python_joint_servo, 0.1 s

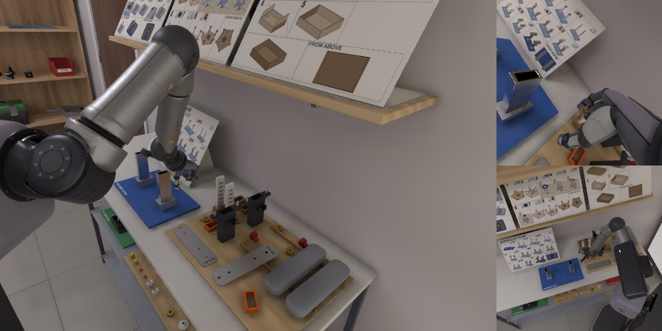R joints 137 24 7 126 36 37 -28, 473 -199 148, 8 11 -99, 89 -46 2, 37, tips 13 6 105, 13 73 105, 5 37 63, -8 34 55. Torso joints 820. Base. Camera -299 -484 655, 88 9 -47, 13 -99 5
arm.servo_j([2.393, 0.418, 0.115, 2.193, 0.622, 0.643, -0.484])
arm.gripper.move(0.037)
arm.move_thumb(0.013, 0.006, 0.105)
arm.move_index(0.013, 0.073, 0.105)
arm.move_middle(0.005, 0.037, 0.063)
arm.move_ring(-0.008, 0.034, 0.055)
torso.move(0.820)
base.move(0.000, 0.000, 0.000)

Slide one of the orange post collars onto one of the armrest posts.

arm.servo_j([2.310, 0.398, 0.157, 2.184, 0.878, 0.840, -0.280])
arm.gripper.move(0.036)
arm.move_middle(0.005, 0.036, 0.063)
